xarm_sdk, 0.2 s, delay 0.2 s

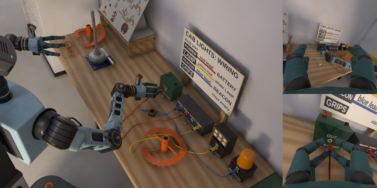R 687 -290 61, 77 -57 -31, -47 -82 34, 24, tips 19 -20 131, 19 20 131, -19 8 128, -19 -9 128. L 436 89 361, 53 -84 -7, -79 -53 31, 112, tips 19 66 131, 19 -66 131, -19 -66 131, -19 66 131. Base. Camera -326 -784 1180, 60 35 -72, 51 -86 1
right.set_servo_cartesian([686.8, -290.0, 60.7, 131.9, -62.8, 15.0])
right.set_gripper_position(181)
right.move_thumb(18.5, -19.9, 131.1)
right.move_index(18.6, 20.0, 130.9)
right.move_middle(-18.6, 8.2, 127.8)
right.move_ring(-18.6, -9.4, 128.2)
left.set_servo_cartesian([435.7, 89.2, 361.0, 102.7, -71.3, 20.3])
left.set_gripper_position(850)
left.move_thumb(18.6, 66.1, 131.0)
left.move_index(18.6, -66.1, 131.0)
left.move_middle(-18.6, -66.1, 131.0)
left.move_ring(-18.6, 66.1, 131.0)
base.move(0.0, 0.0, 0.0)

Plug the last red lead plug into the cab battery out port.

right.set_servo_cartesian([691.7, -293.9, 62.4, 132.3, -62.2, 14.1])
right.set_gripper_position(179)
right.move_thumb(18.5, -20.3, 130.7)
right.move_index(18.6, 19.5, 131.0)
right.move_middle(-18.6, -7.4, 119.1)
right.move_ring(-18.6, 6.8, 119.5)
left.set_servo_cartesian([435.7, 89.1, 361.0, 102.8, -71.3, 20.3])
base.move(0.1, 0.0, 0.0)
